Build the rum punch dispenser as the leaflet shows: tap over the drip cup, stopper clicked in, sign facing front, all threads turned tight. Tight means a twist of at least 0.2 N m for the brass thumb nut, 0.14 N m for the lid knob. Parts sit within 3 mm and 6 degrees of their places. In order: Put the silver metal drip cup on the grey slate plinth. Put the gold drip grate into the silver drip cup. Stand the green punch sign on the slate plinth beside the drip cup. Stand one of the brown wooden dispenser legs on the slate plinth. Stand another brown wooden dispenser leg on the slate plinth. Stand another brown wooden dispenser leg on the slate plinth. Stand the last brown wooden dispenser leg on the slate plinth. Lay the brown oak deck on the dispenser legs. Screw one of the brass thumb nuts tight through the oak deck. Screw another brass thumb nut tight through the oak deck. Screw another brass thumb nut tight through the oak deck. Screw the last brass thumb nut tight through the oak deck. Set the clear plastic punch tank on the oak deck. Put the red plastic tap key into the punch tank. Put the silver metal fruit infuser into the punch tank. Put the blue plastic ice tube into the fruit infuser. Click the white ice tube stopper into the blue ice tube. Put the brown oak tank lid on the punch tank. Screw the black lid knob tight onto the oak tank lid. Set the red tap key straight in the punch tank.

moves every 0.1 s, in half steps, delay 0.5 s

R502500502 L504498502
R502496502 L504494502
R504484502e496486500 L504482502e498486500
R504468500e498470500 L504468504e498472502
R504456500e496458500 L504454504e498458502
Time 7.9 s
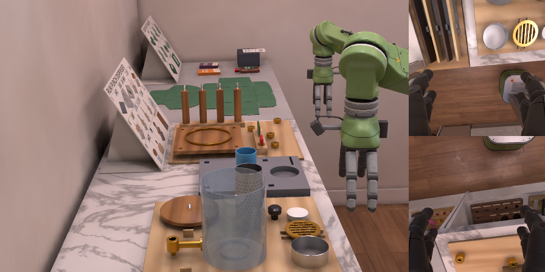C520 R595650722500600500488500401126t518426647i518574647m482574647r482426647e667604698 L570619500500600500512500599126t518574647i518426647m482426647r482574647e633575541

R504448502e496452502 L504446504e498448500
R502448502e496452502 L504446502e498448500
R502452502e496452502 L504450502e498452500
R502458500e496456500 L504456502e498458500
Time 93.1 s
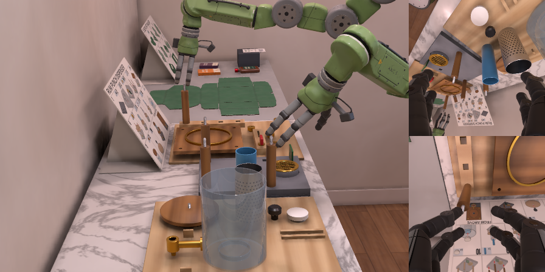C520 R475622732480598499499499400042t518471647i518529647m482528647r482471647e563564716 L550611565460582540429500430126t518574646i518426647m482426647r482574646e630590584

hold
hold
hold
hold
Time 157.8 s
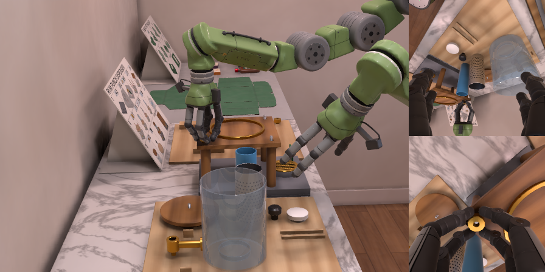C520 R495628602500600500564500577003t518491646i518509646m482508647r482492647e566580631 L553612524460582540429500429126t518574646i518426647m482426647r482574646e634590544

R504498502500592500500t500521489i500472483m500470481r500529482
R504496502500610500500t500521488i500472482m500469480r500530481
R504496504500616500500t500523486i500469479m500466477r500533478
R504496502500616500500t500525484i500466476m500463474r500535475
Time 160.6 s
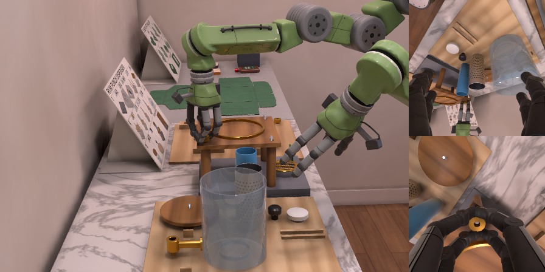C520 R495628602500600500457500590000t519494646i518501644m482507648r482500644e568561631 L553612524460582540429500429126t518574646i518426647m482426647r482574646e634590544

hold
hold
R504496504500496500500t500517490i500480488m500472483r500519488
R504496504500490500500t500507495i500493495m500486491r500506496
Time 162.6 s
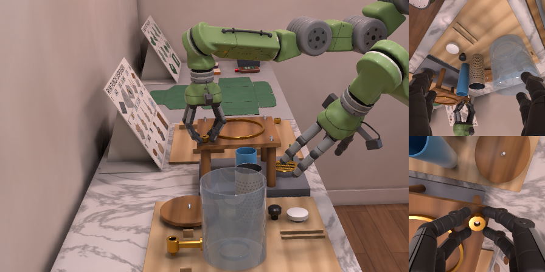C520 R495628603500600500410500457016t518484646i518516647m482517646r482483646e567571631 L553612524460582540429500429126t518574646i518426647m482426647r482574646e634590544

R504496502500382502500
R504498504500382500500
R504498504500384500500
R504498502498384500500
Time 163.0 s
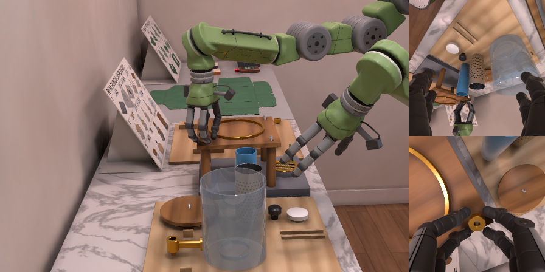C520 R495628603500600500474500403016t518484646i518516647m482517646r482483646e567574631 L553612524460582540429500429126t518574646i518426647m482426647r482574646e634590544

R504500502500382500500
R502498502500382502500
R502498502500382502500
R504498504500382500500
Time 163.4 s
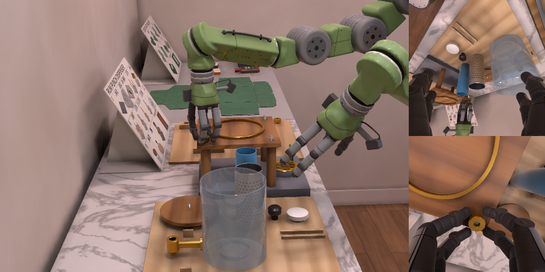C520 R495628603500600500566500425016t518484646i518516647m482517646r482483646e567576631 L553611524460582540429500429126t518574646i518426647m482426647r482574646e634590544

R504498502500382500500
R504498504500386500500
R504498502500404500500
R502498502500428500500
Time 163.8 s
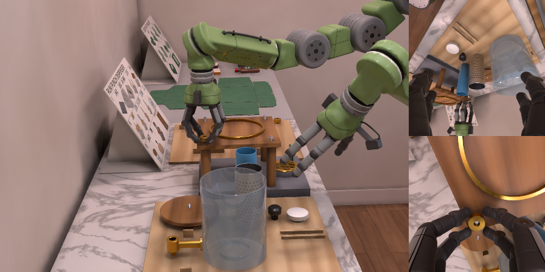C520 R495628602500600500600500492016t518484646i518516647m482517646r482483646e567579631 L553612524460582540429500429126t518574646i518426647m482426647r482574646e634590544

R504498502500460502500
R504496502498486502500
R504498502
Re492506498
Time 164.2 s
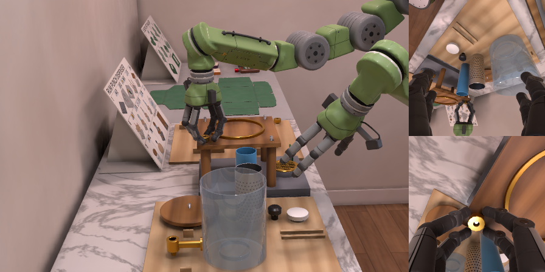C520 R495628603500600500575500566016t518484646i518516647m482517646r482483646e566579631 L553612524460582540429500429126t518574646i518426647m482426647r482574646e634590544

hold
hold
R504498504500502500500t500502500i500497500m500498500r500502500
Rt500504500i500495500m500496500r500505500
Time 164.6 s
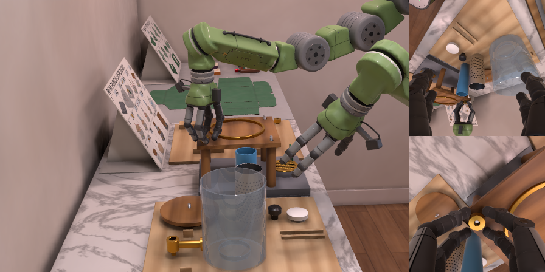C520 R495628602500600500561501579016t518484646i518516647m482517646r482483646e566580631 L553612524460582540429500429126t518574646i518426647m482426647r482574646e634590544

R504498504500502500500i500495500m500496500
R502498502500502500500t500504500i500495500m500496500r500505500
R502498502500504500500t500504500i500495500m500496500r500505500
R504498502500504500500t500504500i500495500m500496500r500505500
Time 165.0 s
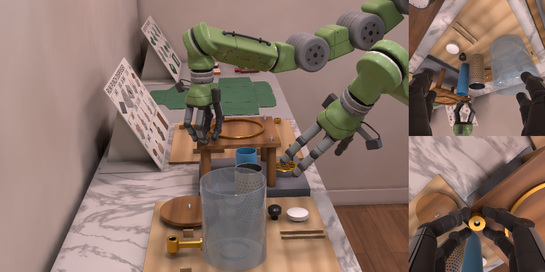C520 R495628602500600500562500578016t518484646i518516647m482516646r482483646e566581631 L553612524460582540429500429126t518574646i518426647m482426647r482574646e634590544

R504498504500506500500t500504500i500495500m500495500r500505500
R504498502500514500500t500504500i500495500m500495500r500505500
R504498502500532500500t500504500m500495500
R504498502500552500500t500504498i500492496m500493497r500507497
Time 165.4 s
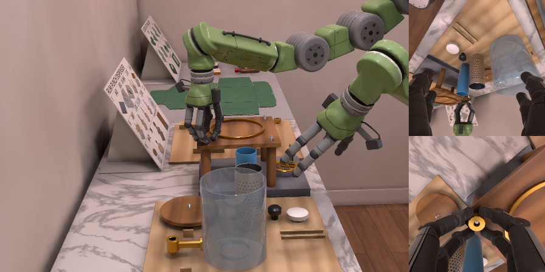C520 R495628602500600500563500577004t518489646i518510647m482512646r482489647e566580631 L553611524460582540429500429126t518574646i518426647m482426647r482574646e634590544

R504498504500580500500t500514492i500478487m500480488r500520488
R504498504500604500500t500522486i500468478m500469479r500531479
R504498502500614500500t500524485i500466476m500467477r500533477
R504496502500618500500t500525484i500465474m500466475r500534475
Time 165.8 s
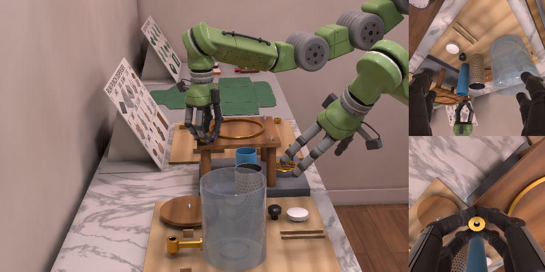C520 R495628602500600500573500569000t518492647i518506648m482508647r482493647e566580631 L553612524460582540429500429126t518574646i518426647m482426647r482574646e634590544

R504496502500618500500i500466475m500465475r500534475
R504496502500618500500m500466476
R504494504500618500500
R504494504500618500500r500532477
